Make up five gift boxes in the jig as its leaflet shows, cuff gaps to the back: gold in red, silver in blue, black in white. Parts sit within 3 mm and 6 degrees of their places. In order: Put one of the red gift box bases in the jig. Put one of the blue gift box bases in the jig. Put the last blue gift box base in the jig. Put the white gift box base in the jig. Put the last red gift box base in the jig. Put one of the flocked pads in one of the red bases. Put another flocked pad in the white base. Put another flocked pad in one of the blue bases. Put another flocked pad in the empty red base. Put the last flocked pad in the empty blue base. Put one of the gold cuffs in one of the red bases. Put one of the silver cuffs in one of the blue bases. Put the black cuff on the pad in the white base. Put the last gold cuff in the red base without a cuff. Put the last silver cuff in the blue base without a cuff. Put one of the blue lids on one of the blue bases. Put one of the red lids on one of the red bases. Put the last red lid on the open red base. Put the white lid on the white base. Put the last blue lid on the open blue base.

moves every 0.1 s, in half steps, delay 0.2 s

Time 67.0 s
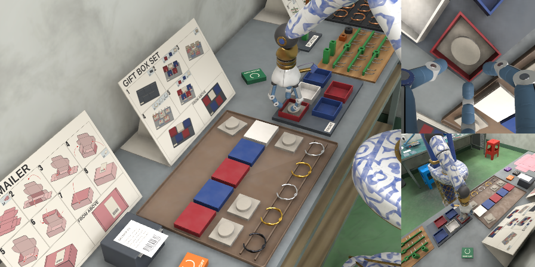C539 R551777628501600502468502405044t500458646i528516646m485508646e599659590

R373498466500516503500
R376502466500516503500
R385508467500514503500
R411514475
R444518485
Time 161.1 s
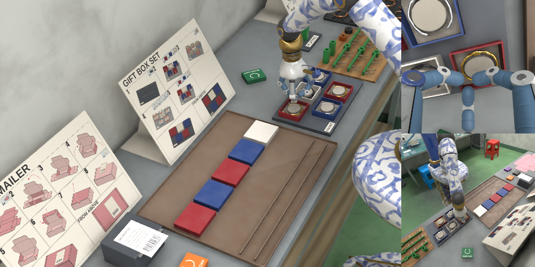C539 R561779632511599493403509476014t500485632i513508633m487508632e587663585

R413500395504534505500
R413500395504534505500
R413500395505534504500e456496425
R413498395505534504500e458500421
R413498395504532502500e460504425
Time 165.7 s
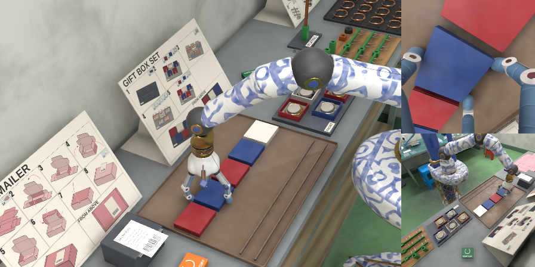C539 R488788542500600500414500551091t500427647i537522647m462522647e554678526

Rm504497500
Rt500506501m503497500
Rt500508501
Rt500509502i499498500m502498500
Rt500509502m501497500
R500496500
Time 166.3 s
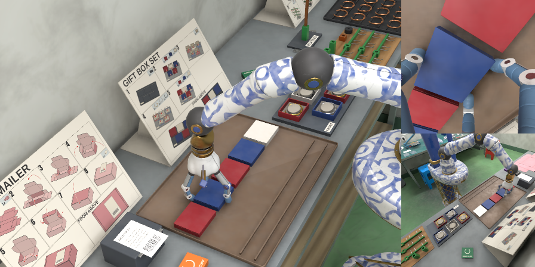C539 R488788542500600500414500551087t500429646i536522647m464521647e554678526

R500478500
R502458503
R518444517
R537442535
R562456561e533438520
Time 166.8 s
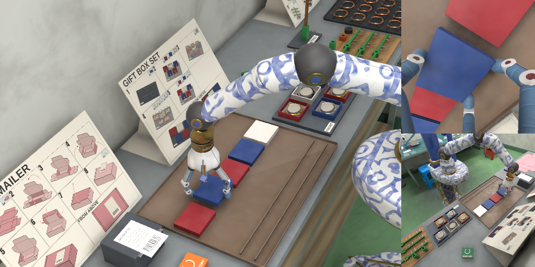C539 R488784543500600500414500551087t500431647i536523647m464523648e555675526

R583476580499500498500e534442532
R592492588
R593498590497500500500
R592500588496500498500
R592500588
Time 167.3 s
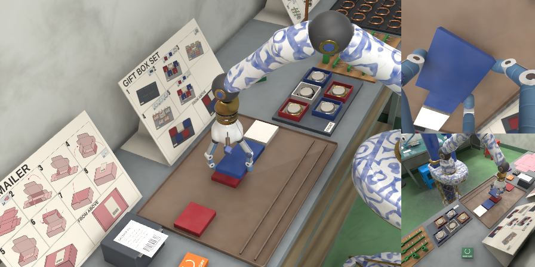C539 R505775559499600500414500551087t500431647i536523647m464523648e563660533

R592500588
R592500588499500498500
R592498588498500497500
R591498589496502498500
R591500589
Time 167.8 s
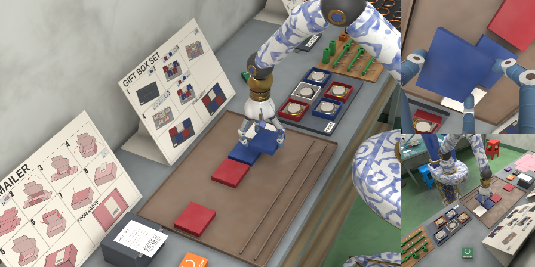C539 R531775585499600497414501551087t500431647i536523647m464523648e573651549

R593500590499500498500e533496553
R592500588499500498500e531500551
R591498587499500498500
R591498589499500498500
R592500588499500498500
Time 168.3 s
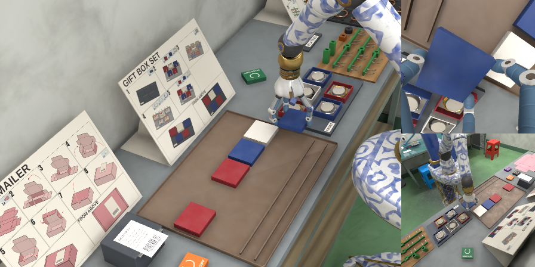C539 R555774608500600495414502551087t500431647i536523647m464523648e582649564

R590502585
R583502580
R564506562
R541508541
R520504520
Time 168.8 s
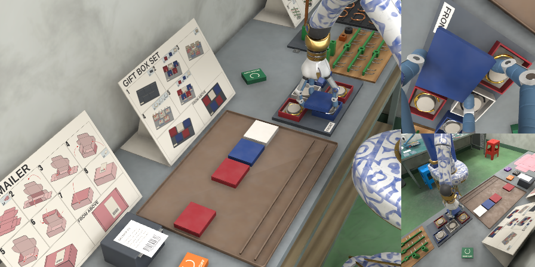C539 R578775630500600494414503551087t500431647i536523647m464523648e593652579

hold
hold
hold
R500502500
R500506500
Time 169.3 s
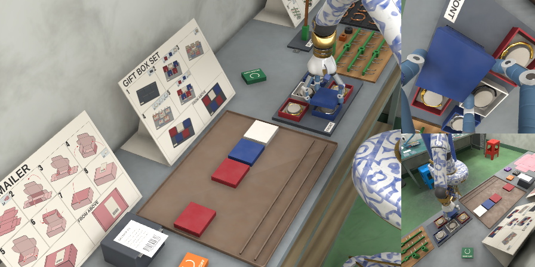C539 R582776634500600494414503551087t500431647i536523647m464523648e595653583

R500508500
R500510500
R502512499
R502512499
R502510499500498500500
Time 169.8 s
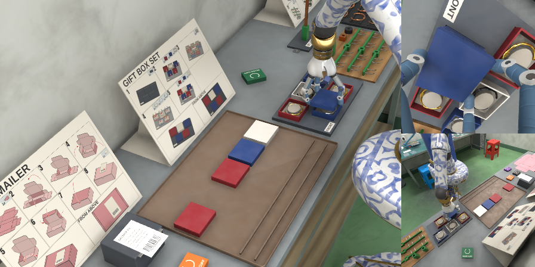C539 R582778634500600494414503551087t500431647i536523647m464523648e595654583

R500508500
R500506497
R501504494
R502502493
R502504493506500501500
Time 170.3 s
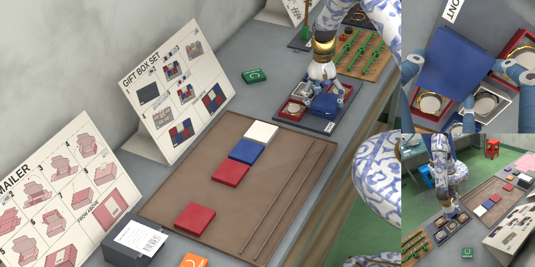C539 R582780634501600494414503550087t500431647i536523647m464523648e594656585

R502508496508500501500
R500510497510500503500
R500510500510500503500
R500510500
R498510501
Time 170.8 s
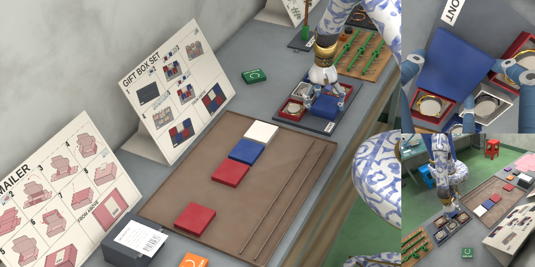C539 R583782633499600500414499550087t500431647i536523647m464523648e595655584

hold
hold
hold
Rt500499500i505503500m495503500
hold
hold
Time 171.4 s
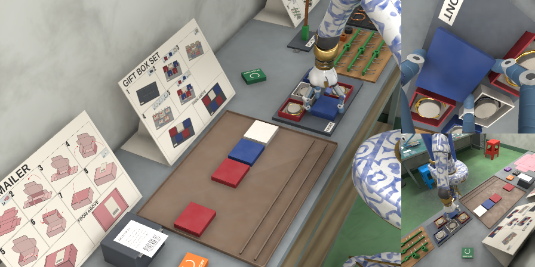C539 R583784633499600502414498550087t500431647i536523647m464522648e594655584

Rt500500501i504502500m496502500
Rt500501501i501501500m498501500
Rt500501501m499500500
Rt500499500m501500500
Rt500498500
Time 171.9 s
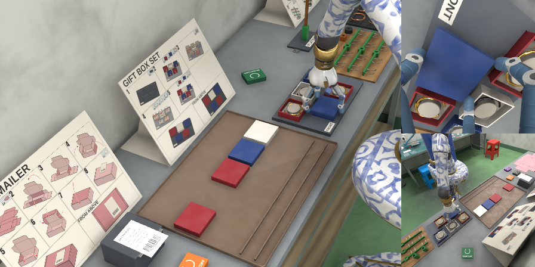C539 R583784633499600502414498550097t500428647i541526647m459526648e594655584

Rt500496499
Rt500496499
hold
Rt500498500
R500496500
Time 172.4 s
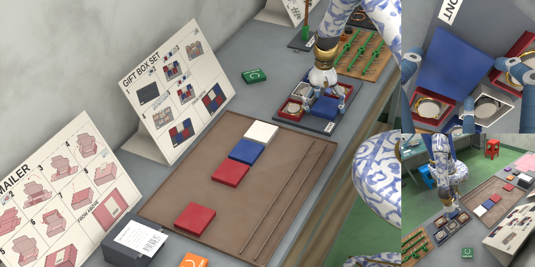C539 R582784633499600502414498550099t500425647i541526647m459525648e594655584

R500480500
R496464495
R478458474t500502500i500499500m499499500
R453462451t500503500i501498499m499499499
R427476427e466476438
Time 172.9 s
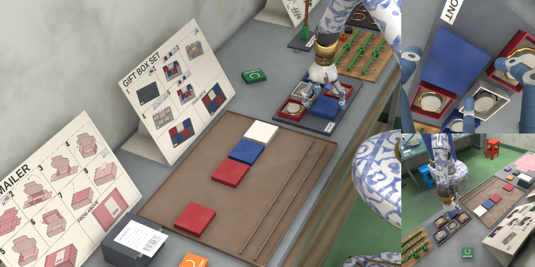C539 R582780633499600502414498550100t500423647i541526647m459526648e595653582

R412488411e456484435
R406496403e455490434
R406500403e458496434
R405502401e459500436
R403500403e460504437
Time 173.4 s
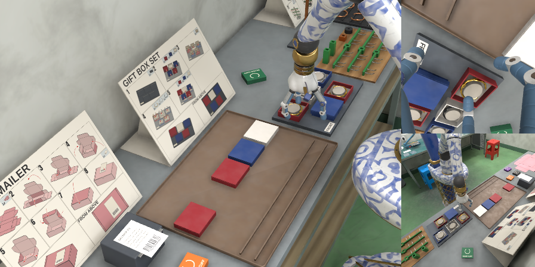C539 R561774611499600502414498550098t500426647i542524646m458525647e587647566

R405498401498500501500e462506436
R405500401
R403500403
R405500404497500500500
R406498403
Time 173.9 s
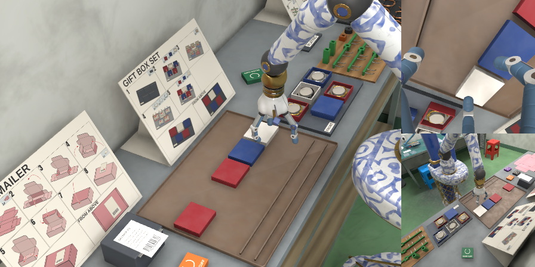C539 R539774587499600502414498550098t500426647i542524646m458525647e576648549

R405498401
R405500401
R405500401
R405500404
R405500404
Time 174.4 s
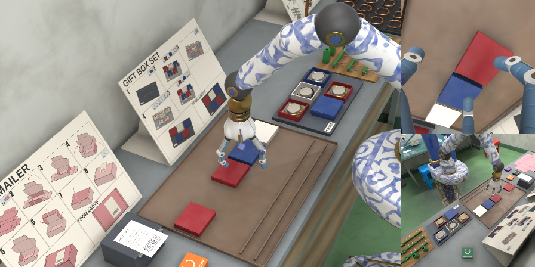C539 R511774559500600501414500551098t500426647i542524646m458525647e567655533

R405500401e467560450
R405500401
R407506405
R413516412
R437528437
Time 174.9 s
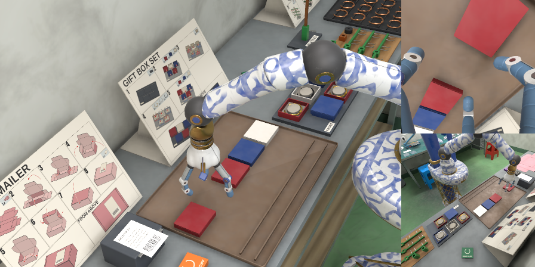C539 R486774532501600501414500551098t500426647i542525646m458525647e558670520

R463536465
R485524486
hold
R498500501
hold
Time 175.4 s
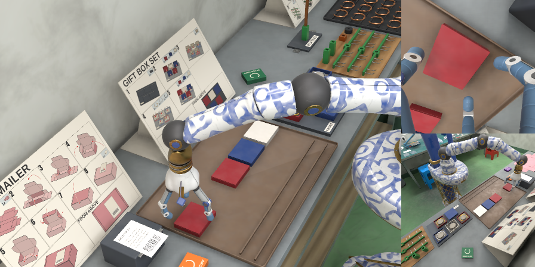C539 R475781520500600500414500551098t500426647i542525646m458525647e551689517

hold
R501512502t500498500
R503528500
R503536500t500498500
R503532500t500497499
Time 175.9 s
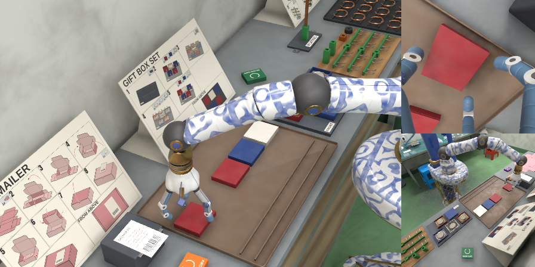C539 R475783521500600500414500551099t500425647i542525646m458525647e551689517

R501518502
R501506502
hold
hold
Rt500505501i496498500m504497500
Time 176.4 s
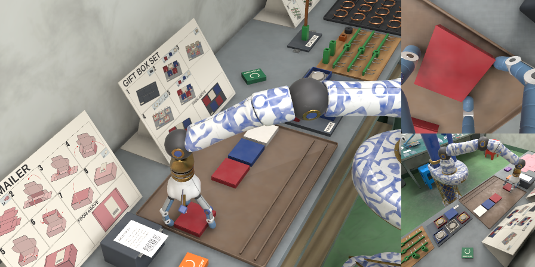C539 R475788521500600500414500551101t500421646i542525646m458525647e550692517

hold
Rt500505501
Rt500504500i497498500m504498500
Rt500504500i497498500m504498500
Rt500504500i497498500
Rt500505501m504497500
Rt500507501i498497500
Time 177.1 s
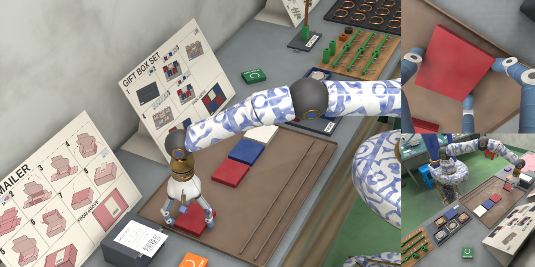C539 R475788521500600500414500551090t500428646i538522646m463522647e551692517

Rt500508501
Rt500509501m502497499
Rt500509501
Rt500509501i498497500
R500498500
R500486500
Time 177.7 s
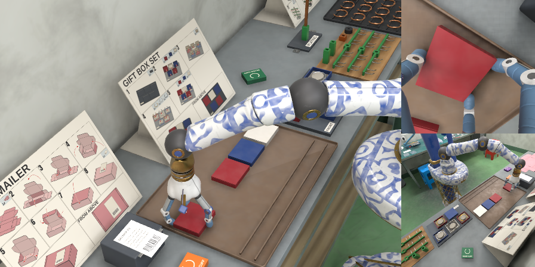C539 R475788521500600500414500551087t500431646i537523647m464523647e551692517

R501468502
R508450511
R521440527
R541448557
R560464585499500498500
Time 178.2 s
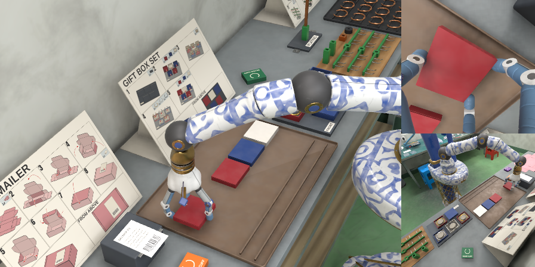C539 R476781522499600500414499551087t500432646i537524647m464523647e552687517

R571480600e527430535
R573492603499502498500e525442539
R574498604499502498500e522452546
R574500604498500497500
R574500604
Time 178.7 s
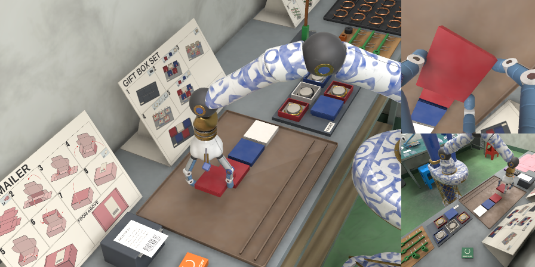C539 R491774542499600499414500551087t500432646i537524647m464523647e559668525

R573500603499500498500
R573500603
R573500603497500500500
R573500603
R573498603499500498500
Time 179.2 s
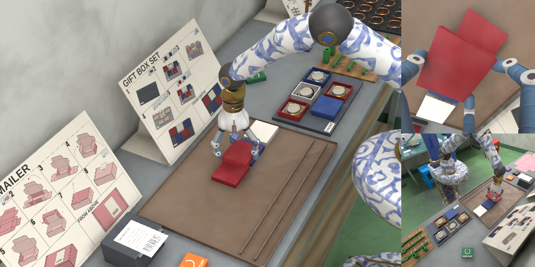C539 R512774573499600497414501551087t500432646i537524647m464523647e565659540

R573500603498502497500e521496557
R573500603e521500557
R573500603499500498500e523502560
R573498603e527504562
R573500603499500498500e527510562
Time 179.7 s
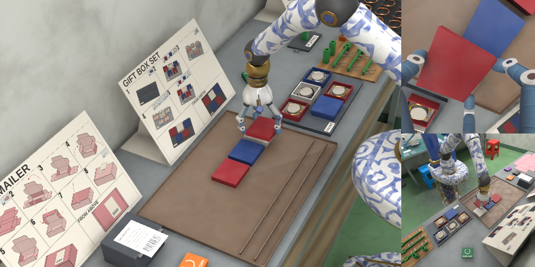C539 R531774600500600495414503551087t500432646i537524647m464523647e571656556

R572500601e527514562
R571502600500500500500e528516559
R566502593e527518555
R550508570e518520544
R532510546
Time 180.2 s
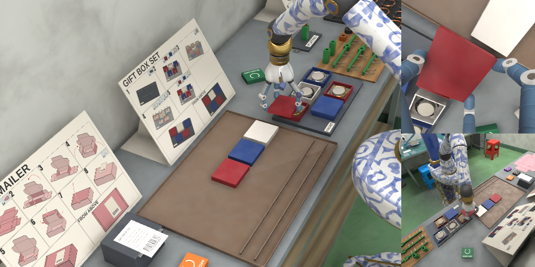C539 R548774624500600494414503551087t500432646i537524647m464523647e579659573

R516506521
R506502508
hold
hold
hold
R499502498
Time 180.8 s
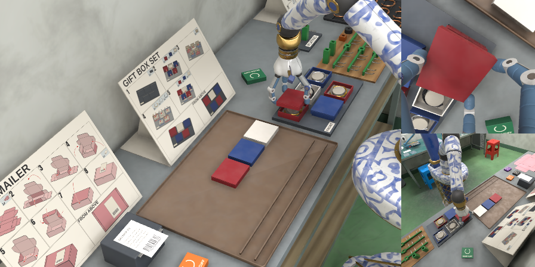C539 R556776635500600494414503551087t500432646i537524647m464523647e582662580

R499508498
R499512498498500501500
R502512499
R502510499
R502510499
R502510499500498500500
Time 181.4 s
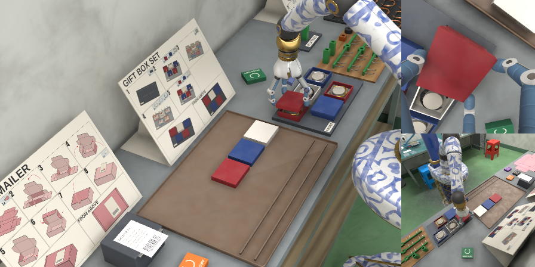C539 R555778635500600494414503551087t500432646i537524647m464523647e582663581

R502508499
R500506497500500500500
R501502494
R502504493503500500500
R502506493507500502500
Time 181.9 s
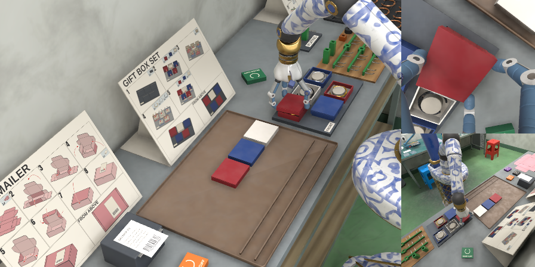C539 R556780634500600493414503550087t500432646i537524647m464523647e581664582

R502508496510500503500
R500510497510500503500
R500510500508500501500
R498510501
R498506501
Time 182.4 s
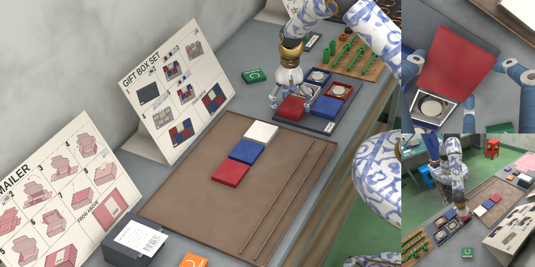C539 R556782633498600499414499551087t500432646i537524647m464523647e581662580

hold
hold
R500500500t500498500i505503500m495503500
hold
Rt500497500
Rt500497500i504502500m495502500
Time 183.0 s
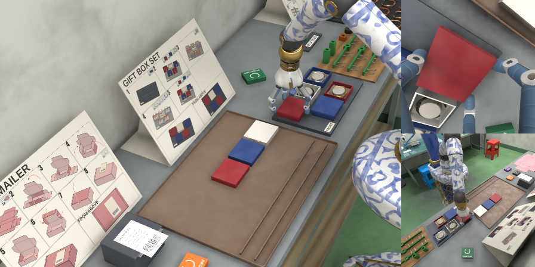C539 R556784633498600501414498551089t500432646i538524647m464524647e580663580

Rt500498500i502500500
Rt500498500m497500500
Ri501499500m499499500
Rt500499500i501499500
Rt500499500
Rt500499500
Rt500499500m500499500
Rt500499500
R500498500t500503501
R500482500
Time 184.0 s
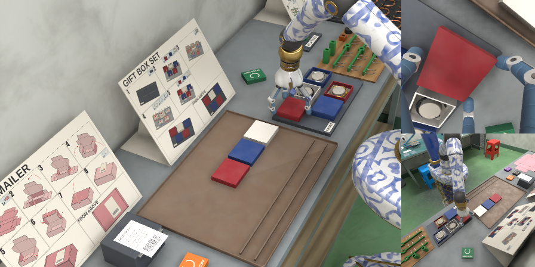C539 R556784634498600501414498551101t500425646i544526647m456526647e580663580

R498464497t500503500
R483458478
R465464454
R443476428
R428488412
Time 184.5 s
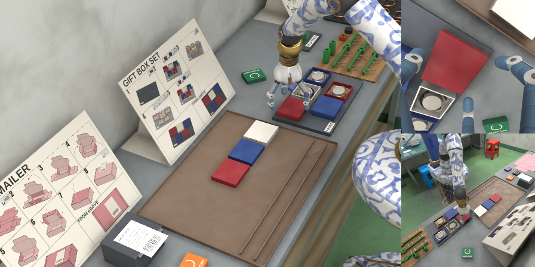C539 R553777631498600501414497551099t500429647i544526647m456525647e581659577

R422496404
R421498402497500500500
R422498404e464504437
R422500404499500498500e463508435
R421500402e468510439
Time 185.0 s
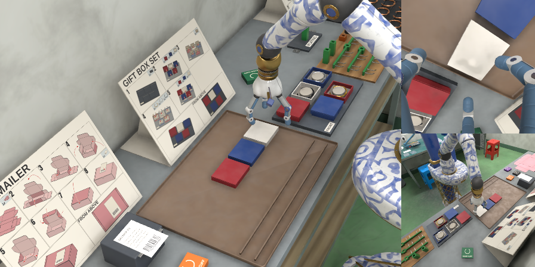C539 R535775607498600501414498551099t500429647i544526647m456525647e574655562

R422500404499500498500e471514442
R422500404
R422502404
R424508407
R430516415
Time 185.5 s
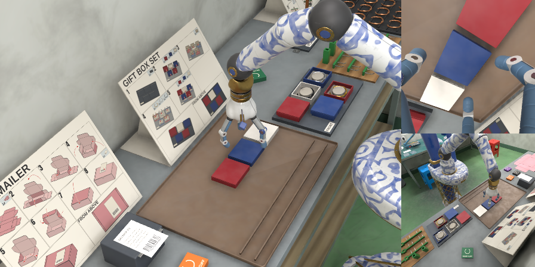C539 R516775584500600500414500551099t500429647i544526647m456525647e566659545

R452528441
R475532467
R490522487
hold
hold
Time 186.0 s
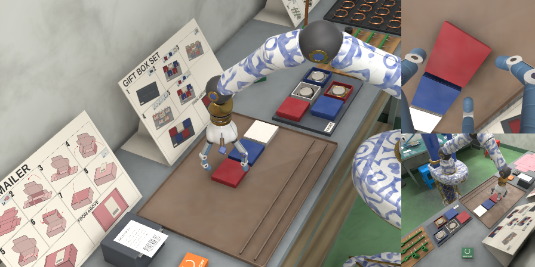C539 R501781565500600500414500551099t500429647i544526647m456525647e559667536

hold
Rt500497500
hold
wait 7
R500512500t500498500
R499526498
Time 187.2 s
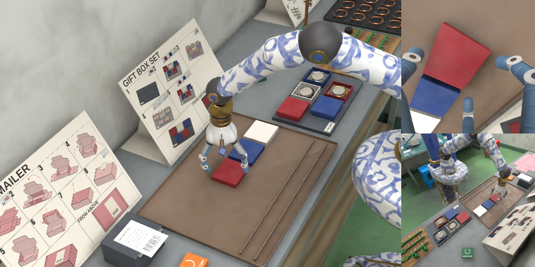C539 R501781565500600500414500551101t500426646i544526647m456525647e559667536

R499532498
R502530499t500498500
R502518499
hold
hold
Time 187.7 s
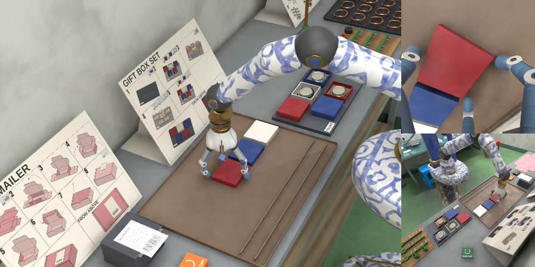C539 R501787565500600500414500551103t500423646i544526647m456525647e557671537

hold
Rt500503500i495497500m505497500
hold
Rt500503500i495497500
Rt500504501i495497500m504498500
Rt500504501i496497500m504498500
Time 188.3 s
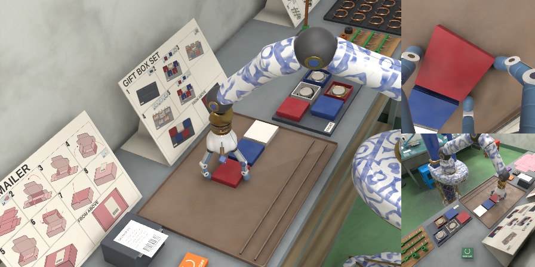C539 R501788564500600500414500551099t500424646i542524647m459524647e557671537

Rt500504500i496497500m504498500
Rt500502500i496497499m504498500
Rt500502499i496497499m503497500
Rt500503500m503496500
Rt500505500
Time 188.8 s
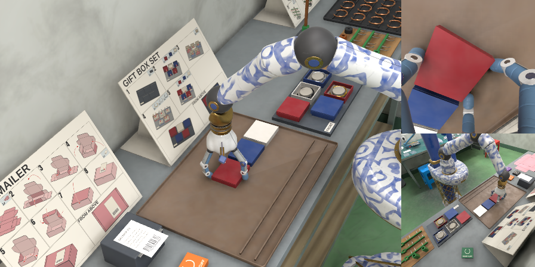C539 R501788564500600500414500551088t500427647i536521647m465521647e557671537

Rt500508502
Rt500509502
R500496500
R501480502
R504460502
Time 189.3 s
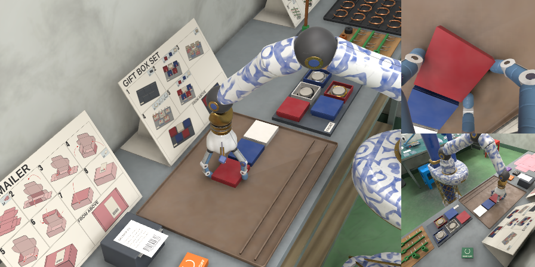C539 R501788564500600500414500551086t500429646i535522647m465521647e557671537

R518444517
R535440533
R562456558499500498500
R582476578e535460539
R591490589496500498500e532468549
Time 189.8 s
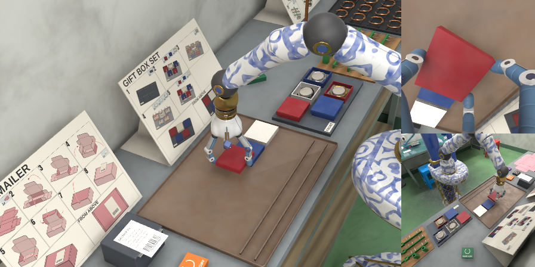C539 R506776569499600500414499550086t500430646i535523647m465521647e562663538

R593496590
R593500590
R593500590499500498500
R592500588
R593500590498500497500
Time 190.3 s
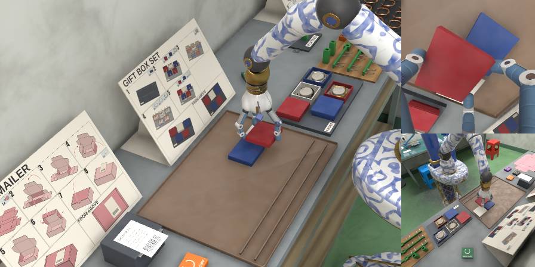C539 R530774593500600498414501550086t500430646i535523647m465521647e571654551

R593500590
R593500590497500500500
R592500588497500500500
R591498589
R591498589499500498500e533514553
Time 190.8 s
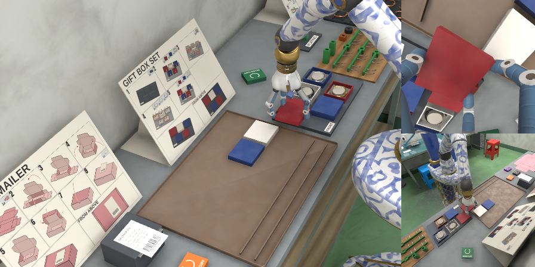C539 R552774614500600496413502550086t500430646i535523647m465521647e581652567

R593498590499500498500
R593500590499500498500
R592500588
R588502586
R583504580
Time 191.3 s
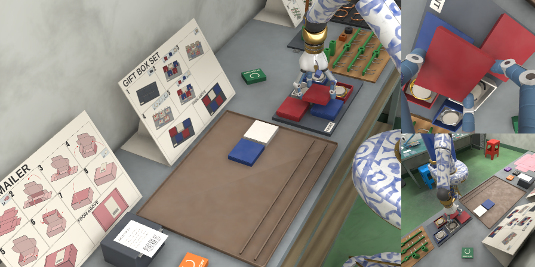C539 R578774640501600494413504550086t500430646i535523647m465521647e591656582

R564510562
R541512541
R519510518
R506504505
R500500500500500500500
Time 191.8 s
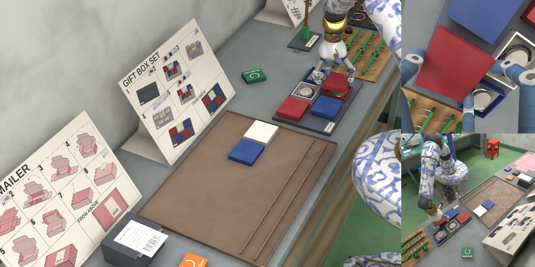C539 R594776656501600494413504550086t500430646i535523647m465521647e600663595

hold
hold
hold
R500504500
R500508500
R502510499
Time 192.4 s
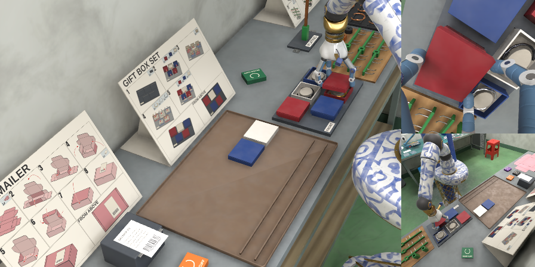C539 R595777657501600494413504550086t500430646i535523647m465521647e600664595

R502510499502500499500
R502512499
R500510500
R502506499
R501504494
